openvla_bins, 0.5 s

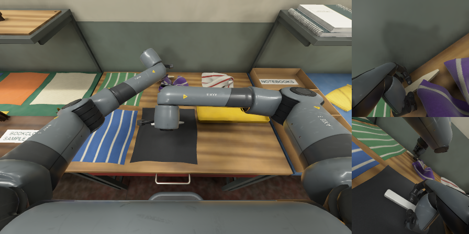R -37 28 616, -1 57 82, 7 -82 57, 9, tips 17 28 108, 25 62 109, 6 45 65, -13 42 58. L -100 -236 795, 0 52 85, 6 85 -52, 8, tips 17 -28 107, 25 -61 109, 6 -44 65, -13 -41 59. Base. Head 0 55. Camera 1303, 0 -57 -82

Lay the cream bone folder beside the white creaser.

128 128 126 128 128 128 47 128 125 128 128 133 128 128 127 134 128 127 133 128 118 112 128 128 128 0 128 128 128 128 128 128 128 128 128 128 128 128 128 128 128 128 128
